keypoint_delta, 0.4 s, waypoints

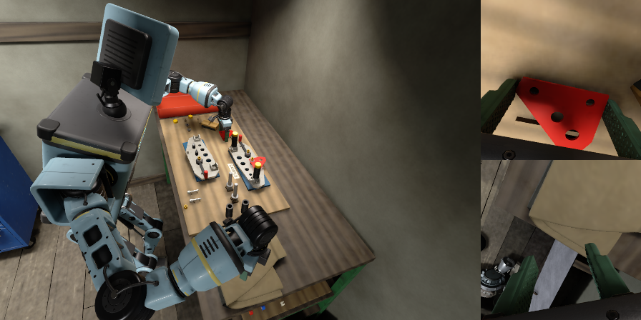R 83 699 325, 0 100 0, 45 0 89, 52. L -24 871 1181, 0 100 0, -36 0 93, 93. Base. Camera 903, 6 67 74, 100 -9 0

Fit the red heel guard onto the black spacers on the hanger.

R501500500497500500499500500 L497473496504500490496500510 B500500500
